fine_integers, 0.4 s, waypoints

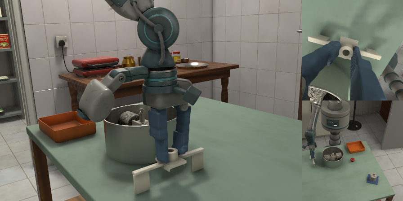R 683 -96 844, 1 0 -100, -91 -42 -1, 29. Camera 577 -661 1101, 14 96 -24, 99 -16 -5
68292,-9607,84408,-26424,16910,-187,2877

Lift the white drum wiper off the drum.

68338,-9544,84149,-26446,16929,-176,4391
